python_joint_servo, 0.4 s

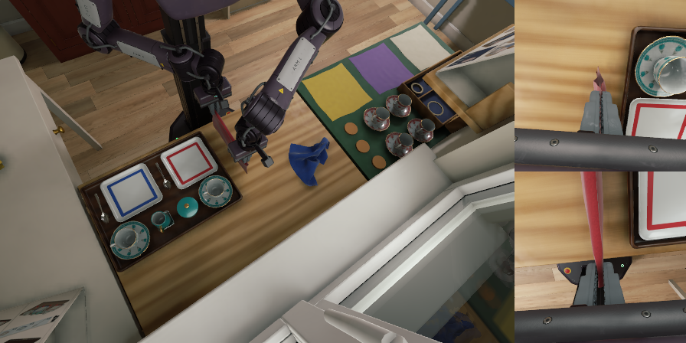R joints -25 13 -31 129 -15 -101 48, 252 -74 139, 0 0 -100, -2 -100 0, 8. L joints 69 -4 -89 59 -81 -20 150, 465 -78 139, 0 0 -100, -3 -100 0, 2. Torso joints 856. Base. Camera 713 -294 886, -24 28 -93, 54 84 12
right.servo_j([-0.443, 0.223, -0.536, 2.243, -0.256, -1.755, 0.843])
right.gripper.move(0.008)
left.servo_j([1.196, -0.078, -1.548, 1.032, -1.413, -0.351, 2.623])
left.gripper.move(0.002)
torso.move(0.856)
base.move(0.000, 0.000, 0.000)

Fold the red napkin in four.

right.gripper.move(0.000)
left.gripper.move(0.000)
